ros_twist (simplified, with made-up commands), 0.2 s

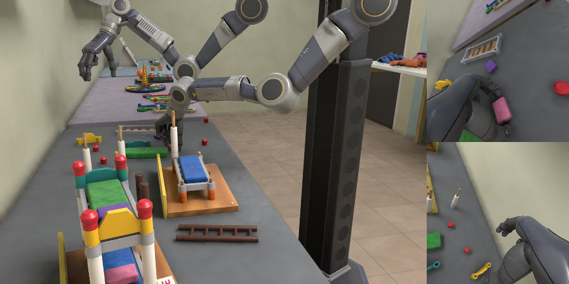R 522 -462 252, 0 -1 -100, 96 28 0, 87, tips 15 -4 124, 24 98 125, 6 98 125, -10 41 66, -21 39 60. L 347 -304 17, 0 0 -100, 2 100 0, 56, tips 15 -11 124, 24 -82 126, 6 -82 125, -10 -40 66, -21 -39 60. Base. Camera 929 761 426, -55 -78 -32, -82 58 -1

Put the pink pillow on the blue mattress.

right_twist: {linear: {x: 0.000, y: 0.000, z: 0.000}, angular: {x: 0.00, y: 0.00, z: 0.00}}
right_gripper: {position: 0.087}
right_thumb: {thumb_x: 0.000, thumb_y: 0.000, thumb_z: 0.000}
right_index: {index_x: 0.000, index_y: 0.000, index_z: 0.000}
right_middle: {middle_x: 0.000, middle_y: 0.000, middle_z: 0.000}
right_ring: {ring_x: 0.000, ring_y: 0.000, ring_z: 0.000}
right_little: {little_x: 0.000, little_y: 0.000, little_z: 0.000}
left_twist: {linear: {x: -0.002, y: 0.001, z: -0.006}, angular: {x: 0.00, y: 0.00, z: 0.00}}
left_gripper: {position: 0.056}
left_thumb: {thumb_x: 0.000, thumb_y: 0.000, thumb_z: 0.000}
left_index: {index_x: 0.000, index_y: 0.000, index_z: 0.000}
left_middle: {middle_x: 0.000, middle_y: 0.000, middle_z: 0.000}
left_ring: {ring_x: 0.000, ring_y: 0.000, ring_z: 0.000}
left_little: {little_x: 0.000, little_y: 0.000, little_z: 0.000}
cmd_vel: {linear: {x: 0.000, y: 0.000}, angular: {z: 0.00}}
